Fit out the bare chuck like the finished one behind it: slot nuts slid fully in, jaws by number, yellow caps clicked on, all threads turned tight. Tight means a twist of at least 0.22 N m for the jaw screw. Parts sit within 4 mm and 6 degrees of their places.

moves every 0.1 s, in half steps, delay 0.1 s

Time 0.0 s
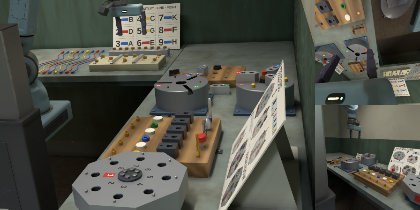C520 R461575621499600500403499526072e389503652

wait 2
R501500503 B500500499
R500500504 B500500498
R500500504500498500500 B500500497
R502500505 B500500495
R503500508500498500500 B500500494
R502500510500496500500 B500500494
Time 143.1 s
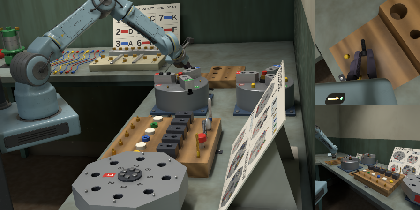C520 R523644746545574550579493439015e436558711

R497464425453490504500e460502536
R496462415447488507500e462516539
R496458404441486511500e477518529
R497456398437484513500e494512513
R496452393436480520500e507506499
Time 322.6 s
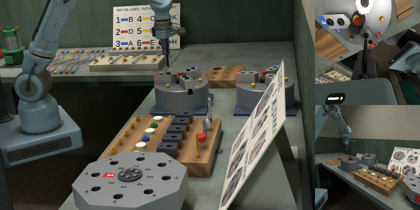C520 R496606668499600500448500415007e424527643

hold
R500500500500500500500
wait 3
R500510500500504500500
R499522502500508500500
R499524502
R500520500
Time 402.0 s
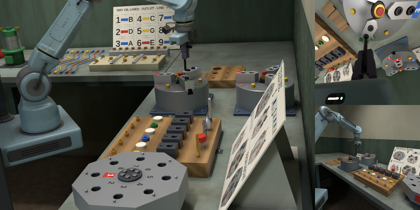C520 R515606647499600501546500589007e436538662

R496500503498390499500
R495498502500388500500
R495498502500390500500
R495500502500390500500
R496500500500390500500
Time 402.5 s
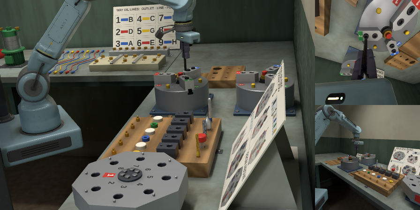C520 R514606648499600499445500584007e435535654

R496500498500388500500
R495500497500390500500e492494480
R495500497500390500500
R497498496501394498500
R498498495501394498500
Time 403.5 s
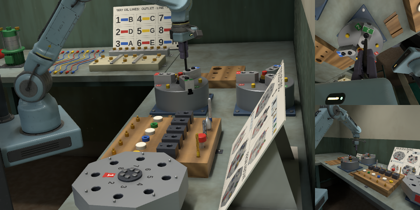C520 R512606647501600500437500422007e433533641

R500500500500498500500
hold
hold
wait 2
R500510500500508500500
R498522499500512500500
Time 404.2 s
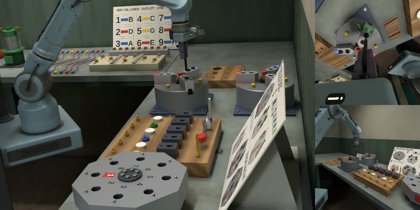C520 R512606647501600500442500419007e433533641

R498526499499510502500
R500522500
R500518500500500500500
R500512500
R500506500500508500500
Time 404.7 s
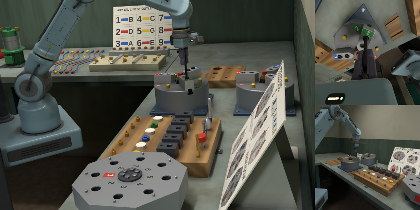C520 R512612647500600499437500423007e434534641

R502504501500516500500
R502504501500520500500
R502504501500520500500
R500506500500506500500
R500508500501490498500
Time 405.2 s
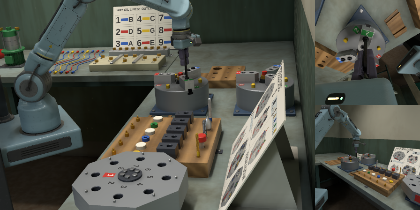C520 R512613647500600499426499432007e435534642

hold
R500508500502496501500
hold
hold
R502504501499498502500
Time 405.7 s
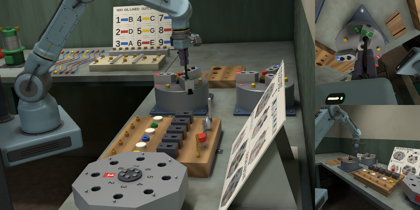C520 R512613647501600500430500428007e434534641

R501502503499494502500
R500502500500488500500
R498502499501486498500
R499500497500494500500
R499500497499506502500
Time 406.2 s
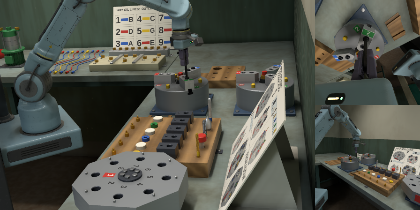C520 R512613647501600500436500424007e434534641

R501500498499516502500
R501500498500520500500
R503500499500514500500
R503500499498504499500
R502500501498490499500
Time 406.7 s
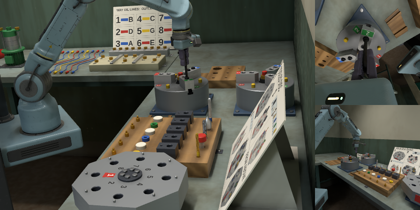C520 R512613647500600500428500431007e435534642

R500500500498480499500
R498500499500482500500
R498498499500490500500
R496498498500504500500
R496498498500516500500
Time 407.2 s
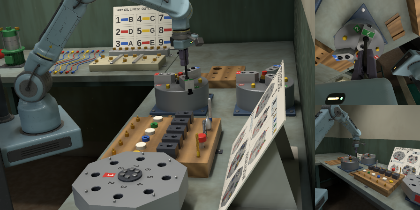C520 R512613647501600500436500423007e435534641

R499500497500520500500
R502500496499516502500
R502504501499500502500
R501506503500488500500
R501508503500490500500
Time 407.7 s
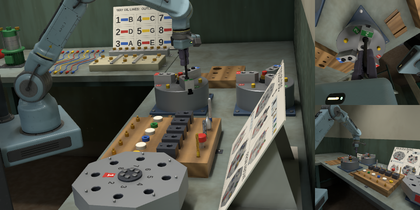C520 R512613646500600499428500430007e435534642

hold
hold
R500504504
R500502504502496501500
R499502502502484501500
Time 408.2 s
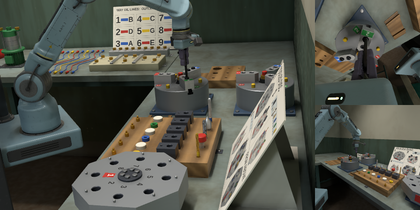C520 R512613647500600499431499427007e435534641

R499500497500476500500
R496498498500490500500
R499498497500512500500
R501498498500528500500
R503500499499534502500
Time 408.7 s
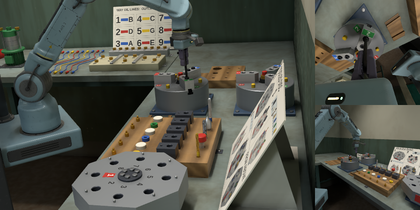C520 R512613646501600500434500425007e435534641

R502502501500522500500
R503502504500504500500
R500502504500482500500
R498502504500466500500
R496502500500470500500
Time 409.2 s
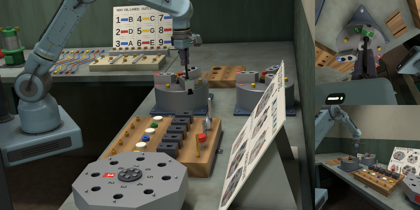C520 R512613647500600499431500427007e435535642

R496500498500484500500
R496500498500506500500
R497500496502526501500
R502502496502532501500
R507502499500528500500
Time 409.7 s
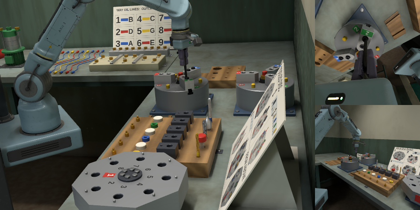C520 R512613646500600500430500429007e434534641

R505502503498506499500
R504502504500484500500
R500502504500470500500
R498502504500466500500
R495502502
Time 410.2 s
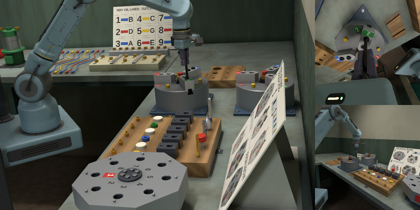C520 R512613647501600499437500422007e435534641

R494502499502502501500
R495500497502522501500
R497502496499532502500
R501504498499514502500
R504506500500492500500
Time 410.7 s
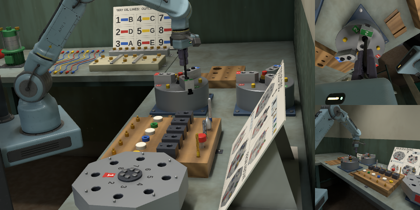C520 R511613646500600499428500431007e434534641

R504508502
R504508502500496500500
hold
hold
R504504502501530498500e499500515
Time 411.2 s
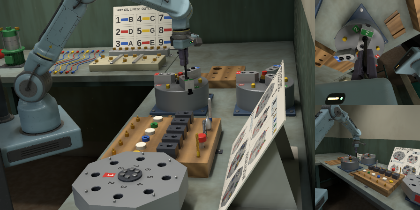C520 R512613646500600499431499428007e435534641

R504502504501560498500
R504502506498570499500
R501500503500570500500
R501500503500570500500
R501500503500570500500
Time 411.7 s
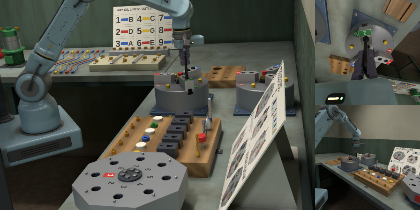C520 R512613647500600500403500475007e435534646

R501502503500568500500
R501502503500568500500
R501502503500570500500
R501502503502568501500
R502502501502568501500
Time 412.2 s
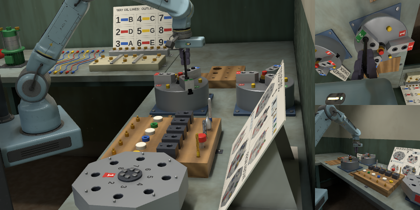C520 R513613648500600499408500540007e435535650

R503502499500566500500
R504502497500566500500
R505502498500570500500
R505502498500568500500
R505502498500568500500
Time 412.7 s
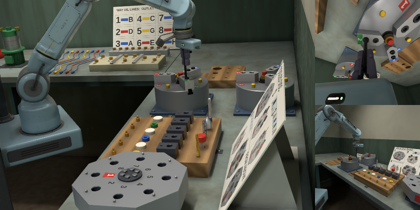C520 R514612648499600500457500590007e436536656

R505502498500568500500
R505502498500568500500e505508525
R504502497500568500500
R503502499500566500500
R503502499500568500500
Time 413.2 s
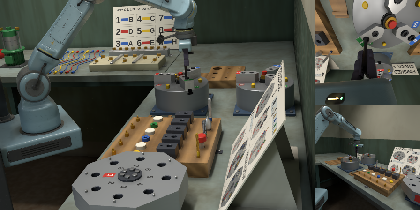C520 R515612647500600500514500599007e437538660

R501502498500570500500
R501502498502568501500
R501502498502562501500
R501504498500540500500
R498508499
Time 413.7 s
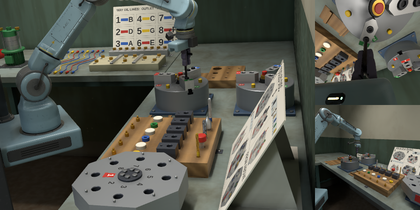C520 R515612646500600500569500572007e438540666

hold
hold
R500500500
R499494502501496503500
R499494502502478501500
R499496502500456500500
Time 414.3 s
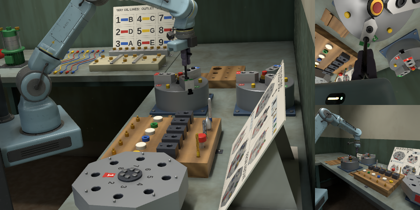C520 R515612647499600500568501573007e438540665

R499498502498430499500
R498498504500410500500
R498498504500402500500
R498498504500394500500e494492477
R496500503500394500500
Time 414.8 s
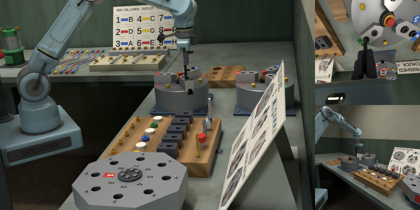C520 R514611648499600500498500600007e437537659

R495500502498394499500
R496498500499394497500
R495498502500396500500
R495500497500396500500
R495500497500394500500
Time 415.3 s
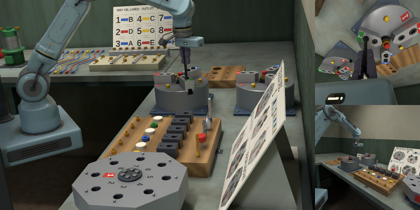C520 R513612648500600499414500551007e435535651

R495500497500394500500
R496500498500394500500
R497500496500398500500
R498500495500404500500
R500500496500422500500
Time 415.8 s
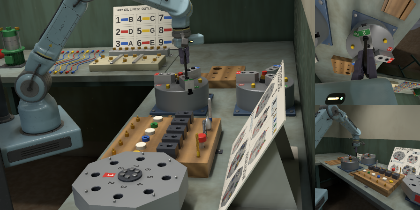C520 R512611647500600499407500464007e434534645

R501500498500444500500
R500500500500470500500
hold
hold
hold
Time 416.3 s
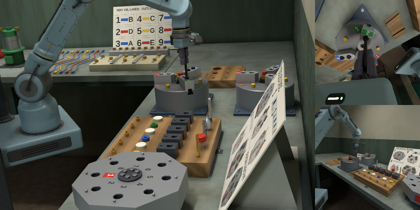C520 R512612647501600500431500427007e434534641

R501504503500528500500
R503508504500558500500
R502506505500568500500
R500502504500568500500e500500527
R498500504500568500500
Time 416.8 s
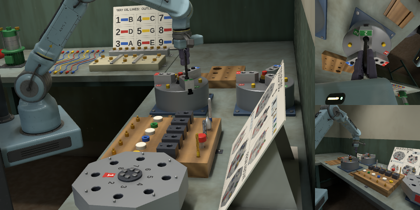C520 R512613647500600499408500461007e435534644

R498500504500568500500
R499500502502568501500
R502500501500568500500
R503500499500570500500
R502500501500568500500
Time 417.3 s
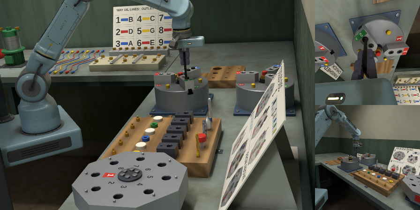C520 R512613648500600499403500525007e435535649

R503500499500568500500
R504500497500568500500
R504500497500568500500
R505500498500568500500
R505500498500568500500
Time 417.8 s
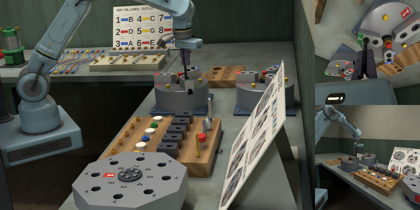C520 R513612647500600499444500583007e436536655

R505500498500568500500
R504500500500568500500
R506500501500568500500
R504500500500568500500e505510525
R503502499502566501500
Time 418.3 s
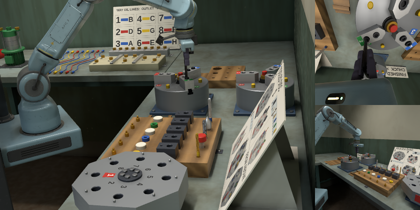C520 R515612647499600499499501600007e437538659

R502500501500566500500
R501500498500570500500
R500502500500568500500
R498502499500564500500
R498504499500538500500
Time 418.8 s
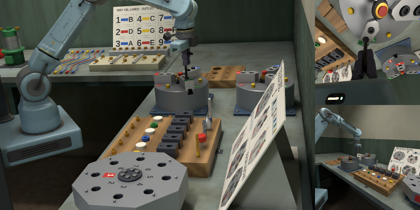C520 R515612647499600500564501577007e438540666

R499506497
R499508497
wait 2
R499498497
R498490499500496500500
R499478502500478500500
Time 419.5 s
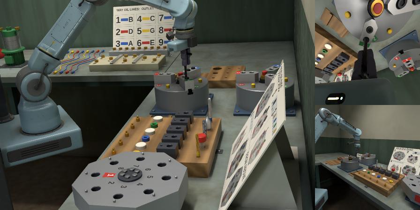C520 R515612647499600500568501573007e438540666

R499474502500456500500
R499476502500430500500
R498480504500408500500
R498486504500398500500
R498496504500394500500
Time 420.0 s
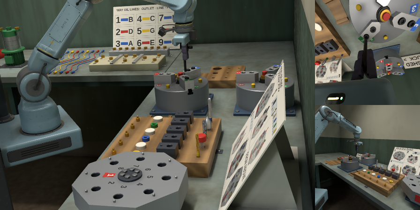C520 R514606647499600500523500597007e436537661

R496500503498392499500
R495500502498390499500e494492481
R495498502500392500500
R496500500500392500500
R495500497500392500500
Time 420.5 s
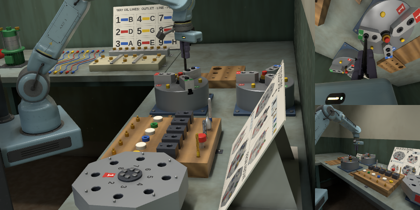C520 R513606648500600499422500562007e434534652

R495500497500394500500
R496500498500394500500
R497498496500394500500
R497498496500394500500
R498500495500400500500
